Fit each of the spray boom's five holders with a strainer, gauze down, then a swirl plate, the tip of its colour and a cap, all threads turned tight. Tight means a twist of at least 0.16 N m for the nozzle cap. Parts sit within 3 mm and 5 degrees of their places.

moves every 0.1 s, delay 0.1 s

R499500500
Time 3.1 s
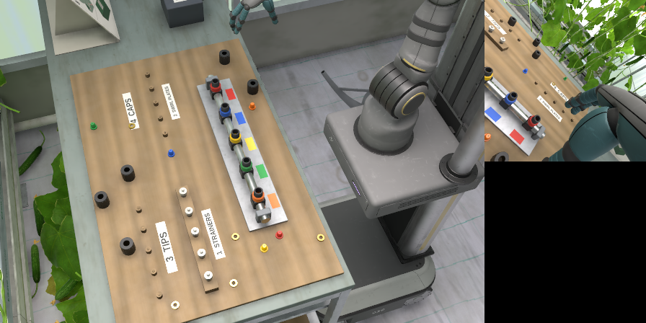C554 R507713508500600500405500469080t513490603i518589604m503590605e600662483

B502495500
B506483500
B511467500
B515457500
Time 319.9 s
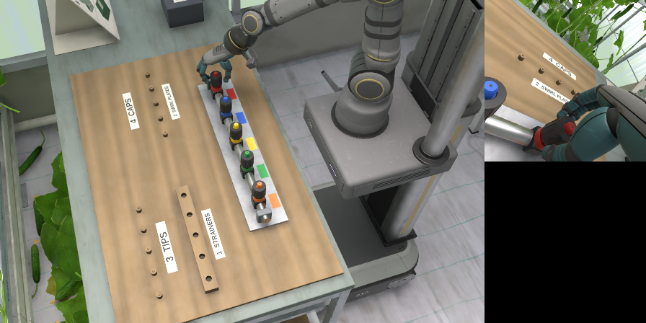C554 R482753502501600501400501496035t512515605i520563605m505563605e569663486

R498499499499440501500
R498499500499432501500e458511522
R499500500499426500500
R500500500499424500500
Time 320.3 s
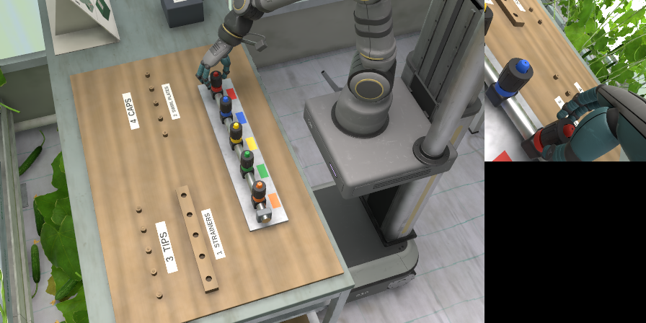C554 R482753502500600501432501426035t512515605i520563605m505563605e557666492

R501500500499423500500
R501500500500423499500
R501500500500423499500
R501500500500423499500
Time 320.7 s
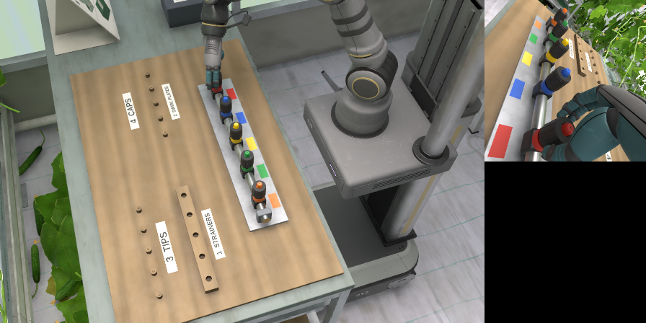C554 R482753502500600501504501400035t512515605i520563605m505563605e541674498

R500500500500429499500
R500500500500440499500
R500499500500457499500
R500499500500476500500
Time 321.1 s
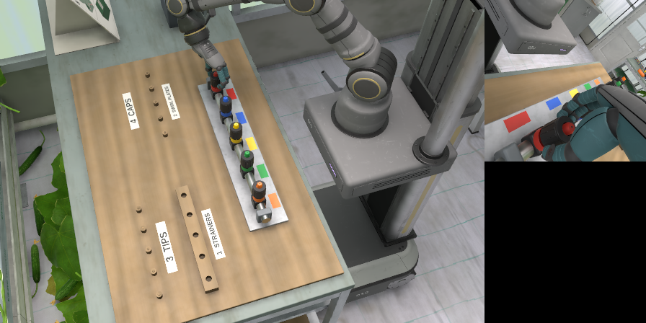C554 R482753502500600501574500433035t512515605i520563605m505563605e532681498

hold
R500500500500498500500
hold
hold
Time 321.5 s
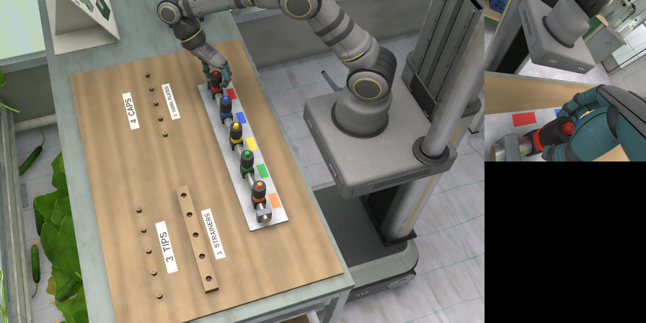C554 R482753502500600500583500444035t512515605i520563605m505563605e531682497

R500500500500501500500t500504500i500497500m500498500
R500500500500502500500t500506500i500495500m500496500
R500500500500506500500t500506500m500496500
R500499500500511500500t500506500i500495500m500496500
R500499500500524500500t500500499i500495500m500496500
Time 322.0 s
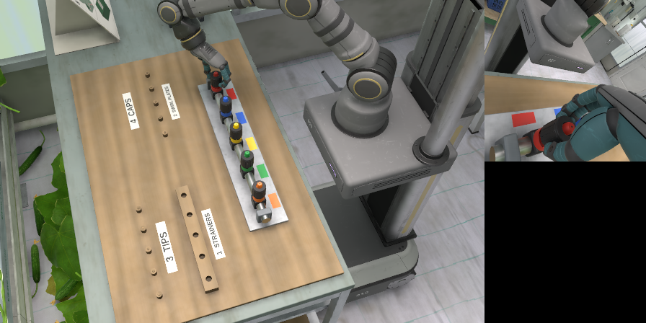C554 R482753502500600500581500441027t512519605i520559605m505559605e531682498

R500499500500537500500i500499500m500496500
R500500500500553500500m500496500
R499500500500564500500t501505500i500498500m500499500
R499500500500572500500t502512498i499495499m500498499
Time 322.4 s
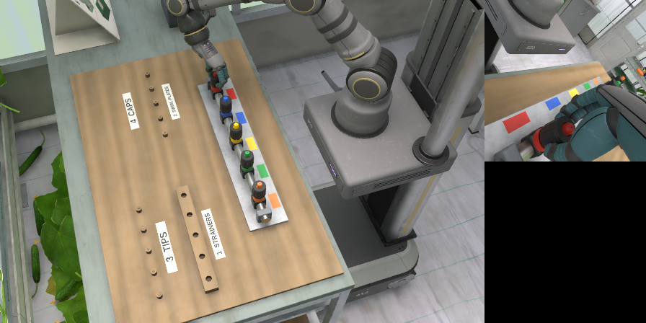C554 R482753502500600501539501408026t511518604i520557606m506556605e537677499

R499499500500575500500t503517496i499492498m500495498
R500499500500576500500t503517496i499492498
R500499500500576500500t503517496m499494498
R500499500500575500500i499492498
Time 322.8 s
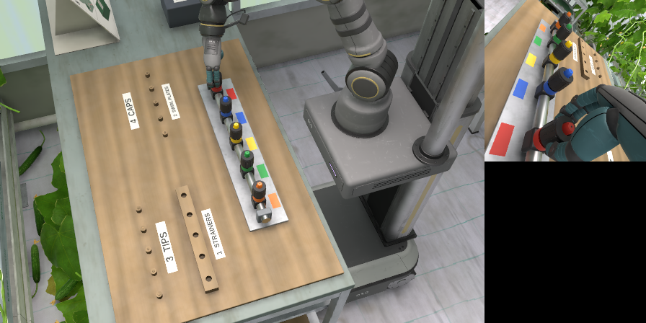C554 R482753502501600501465501406023t511520604i520556605m506556605e551668495

R500500500500574500500
R500500500500567501500t504516496
R500500500500560501500
R500500500500553500500
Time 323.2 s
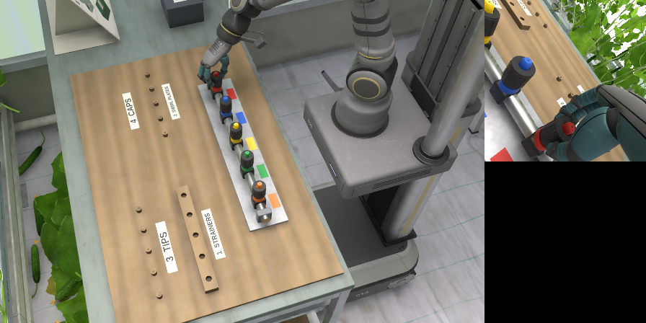C554 R482753502501600500407501462022t510521604i520556605m505556605e566663488

R500500499500544500500
R499499499501536500500
R499499499501530501500
R499499499501528500500
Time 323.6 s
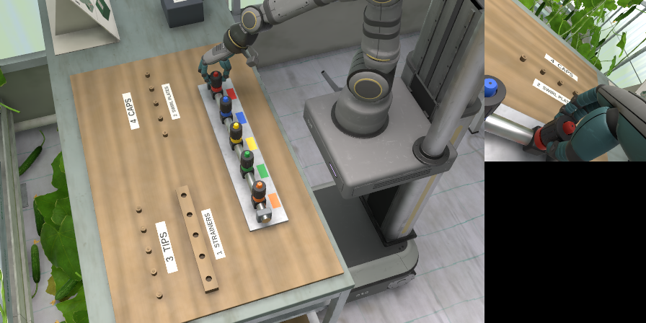C554 R482753502501600499401502512022t511521604i521556606m505556605e571662484

R499500499500527500500
R499500499500530500500
R499500499501534500500
R499499499501539500500
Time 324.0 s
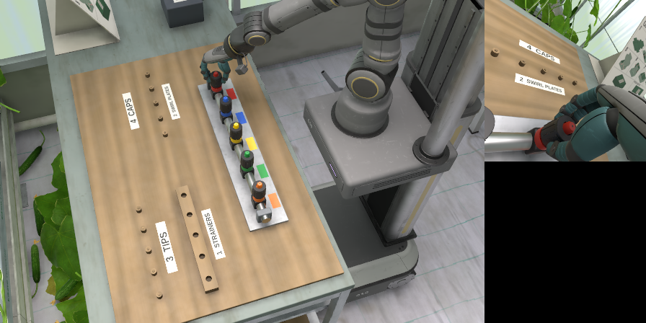C554 R482753502501600498410502544022t510521604i521556606m505556605e571662483

R499499500502543500500t506515496i498490497m500493497
R498499500501553500500
R498499500501563500500
R498499499501571500500
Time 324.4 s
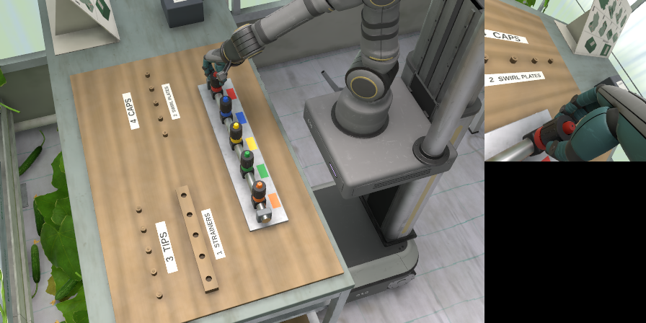C554 R483753502500600498444502583022t512521604i520556606m505556605e563664485

R499499499502574500500e442520520
R499499499502575499500
R499499499501576499500
R499499500500576499500
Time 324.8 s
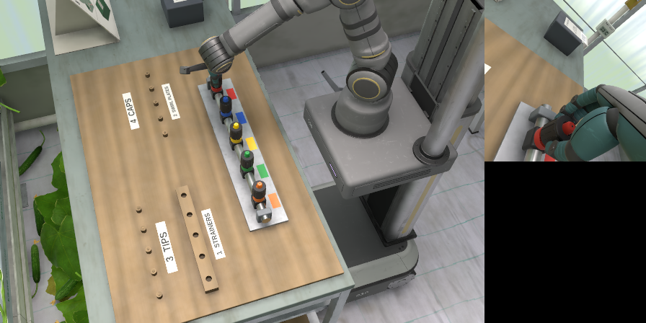C554 R483753502499600499525501597022t512521604i520556605m505556605e545671491

R499499500500574499500
R499499500500565499500
R499499500501553499500t503515496
R499499500501533499500
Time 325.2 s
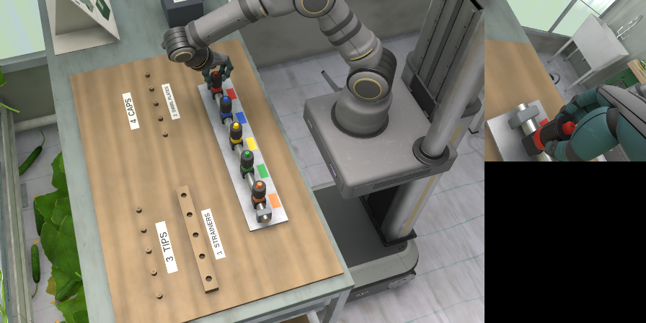C554 R483753502499600500588501548022t512521604i520556605m505556605e533679494

R499499500500517499500
hold
hold
Rt503511498i499492498m501496499
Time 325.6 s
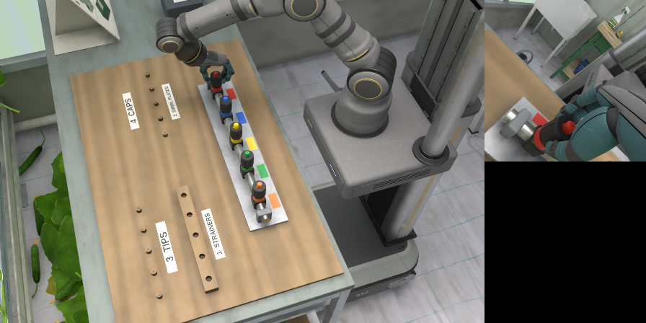C554 R482753502500600500596500528022t512521604i520556605m505556605e532681494

hold
Rt501505499i499496499m500498499
R500499501500499500500t500501500i499500500m499499500e500499494
R500499501500498500500t500499500i500501500m499500500e501498492
R500499500500496500500t500499500i500501500m500501500e501498491
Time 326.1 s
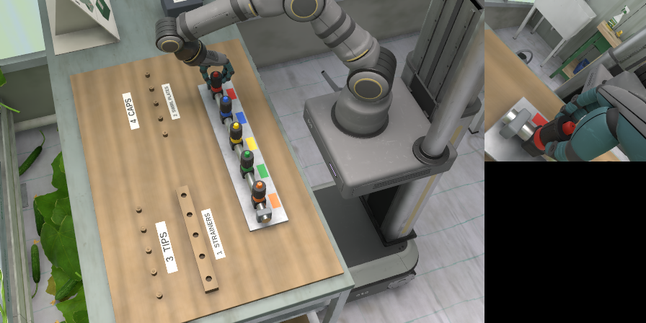C554 R482753502500600500596500529026t511519605i520558606m504557605e532680493

R500500500500490500500t501498500i500502500m500502500
R500500500500479500500t501498500i500503500m500503500
R500500500500463500500t501496500i500505500m500506500
R499499500500445500500m501504500
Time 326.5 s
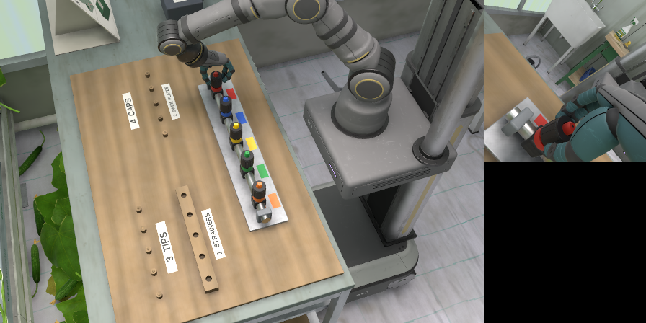C554 R483753502500600500588500547031t512517605i520561606m505560605e534678491

R499499500500432500500t500498500
R499499500500426500500
R500499500500424500500
R500499500500423500500
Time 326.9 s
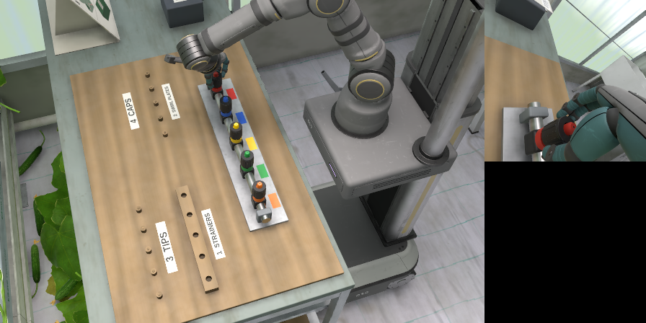C554 R482753502500600499527501596035t512515605i520564606m505563605e546670487

R500499500500423500500
R500500499500423500500
R500500499501430500500
R500500499501443501500
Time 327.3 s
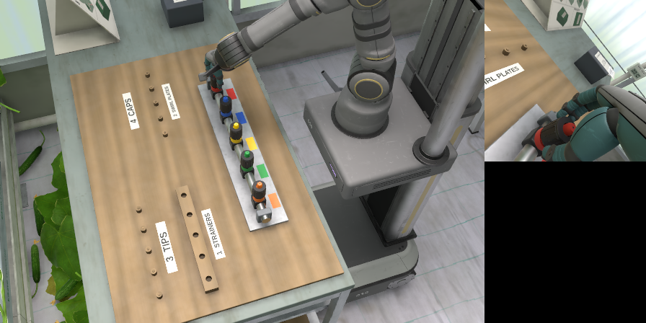C554 R482753502501600499443501582035t512515605i520564606m506563605e565663484

R500500499500455501500
R499500499499462500500
R499500500499465500500
R498499501500468500500
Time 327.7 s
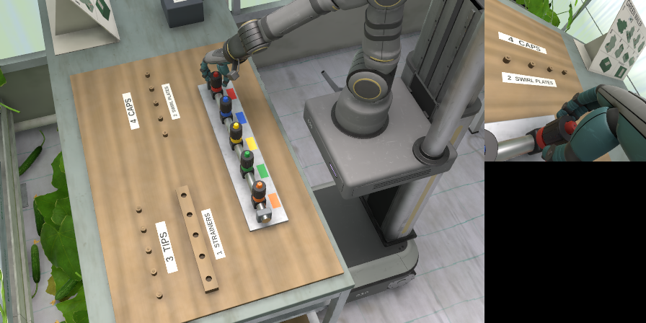C554 R483753501501600499411501545035t512515605i520564606m506563605e571663483

R499499501500470501500
R499499501501472500500
R499500501500472500500
R499500500500473500500
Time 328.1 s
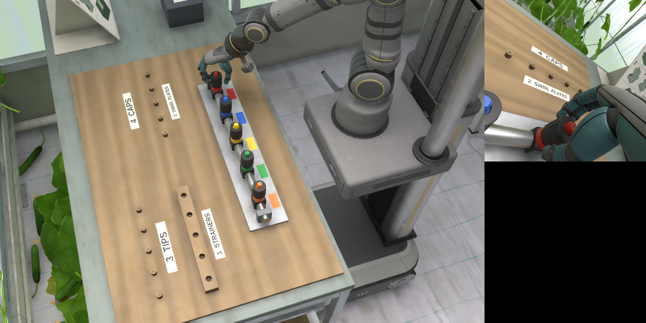C554 R483753502501600500401501514035t512515605i520564606m506563605e571663485

R499500499500467500500
R498499499500457501500
R498499499500447501500
R498499500499437501500
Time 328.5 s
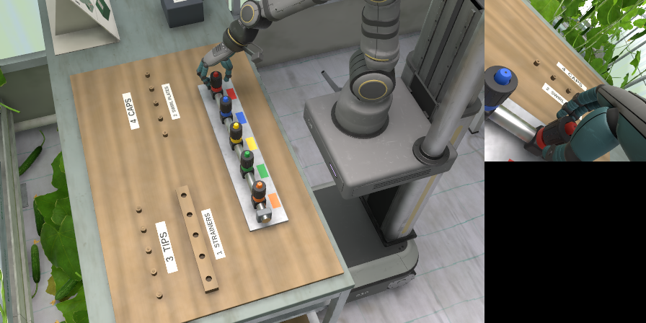C554 R483753502501600500405501470035t512515605i520564606m506563605e566663487

R499499500499430501500e452513519
R499500500499425501500
R500500500499423500500
R501501500499422500500
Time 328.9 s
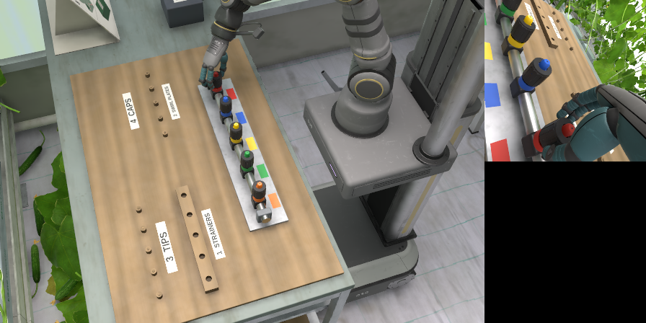C554 R482753502500600500458500409035t512515605i520564606m506563605e550668493

R501500500500423500500
R501500500500423500500
R500500500500425500500
R500500500500433499500
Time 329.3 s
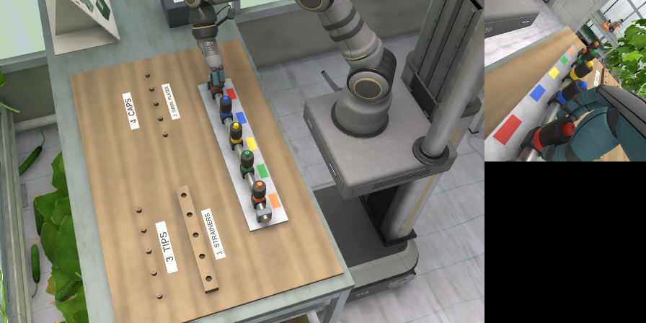C554 R483753502500600500544500410035t512515605i520564606m506563605e535678496

R500500500500445499500
R500499500500465499500
hold
hold
